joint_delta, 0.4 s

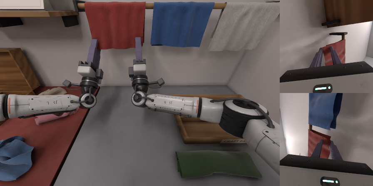R joints 78 8 -95 73 -54 -75 24, 693 8 296, 78 5 62, 62 0 -78, 32. L joints 89 38 -112 90 -54 -76 42, 691 198 288, 78 -5 62, -62 -1 78, 33. Torso joints 215. Base. Camera 157 0 418, 80 0 -60, 0 -100 0

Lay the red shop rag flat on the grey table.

R496495496479492508514493 L492490501479497505510486 B500500500
